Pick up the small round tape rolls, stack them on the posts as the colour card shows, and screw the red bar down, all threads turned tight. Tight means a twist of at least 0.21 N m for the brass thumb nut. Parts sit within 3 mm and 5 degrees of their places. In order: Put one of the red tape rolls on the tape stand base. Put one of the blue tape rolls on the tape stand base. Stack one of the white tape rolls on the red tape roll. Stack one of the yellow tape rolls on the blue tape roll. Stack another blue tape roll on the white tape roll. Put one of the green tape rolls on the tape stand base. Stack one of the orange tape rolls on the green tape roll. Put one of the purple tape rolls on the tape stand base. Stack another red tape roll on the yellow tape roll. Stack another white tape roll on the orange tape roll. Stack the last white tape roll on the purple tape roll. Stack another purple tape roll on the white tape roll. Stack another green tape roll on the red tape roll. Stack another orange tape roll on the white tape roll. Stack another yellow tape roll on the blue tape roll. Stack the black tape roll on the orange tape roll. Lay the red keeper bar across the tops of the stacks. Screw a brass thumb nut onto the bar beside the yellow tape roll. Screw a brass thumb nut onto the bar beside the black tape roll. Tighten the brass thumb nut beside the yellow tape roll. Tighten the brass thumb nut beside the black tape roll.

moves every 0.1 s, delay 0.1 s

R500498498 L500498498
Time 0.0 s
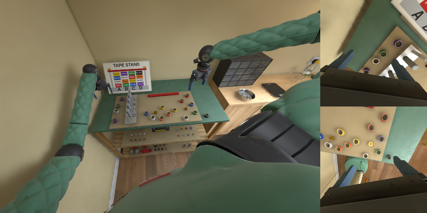C550 R559619395500600500586500550110e656509334 L385651405500600500586500550110e385641287

R500496498 L500496498
R500490498e500502506 L500490499e502488505
R500481498e500493506 L500482499e502479505
R500474498e500488506 L500475498e502474505
R500472498e500487505 L500472498e502474506
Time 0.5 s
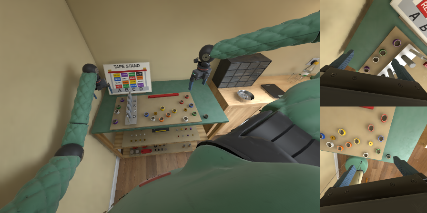C550 R559618395500600500586500550110e656508333 L385650405500600500586500550110e385641286

R500476498e500490505 L499475498e502475506
R500478498e500491506 L499478499e502476506
R500478499e500491506 L500479499e502476505
R500478499e500490506 L500479499e502476505
R500479498e500491507 L500479498e502477504
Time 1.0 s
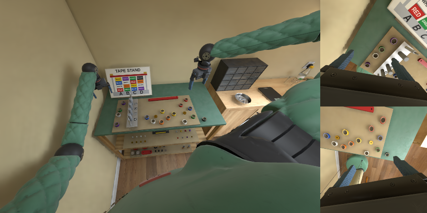C550 R559617395500600500587500550110e656508333 L385649405500600500586500550110e385641287

R500483497e500494508 L500483498e503478504
R500490498e501500508 L500490498e503484504
R500496498
hold
hold
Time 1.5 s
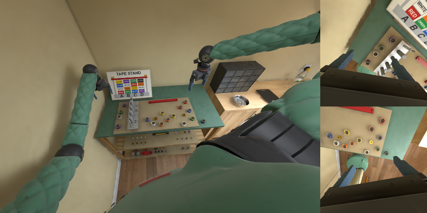C550 R559619395500600500586500550110e656509334 L385651405500600500586500550110e385641286

hold
hold
B500498501
B499495502
B497490504
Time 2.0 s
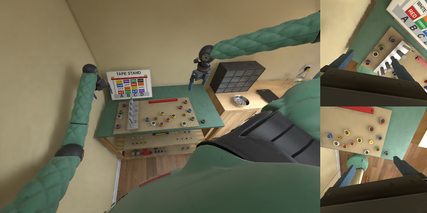C550 R559619395500600500586500550110e656509334 L385651405500600500586500550110e386641287

B496486506
B496481507
B495477508
B493473511
B493469513
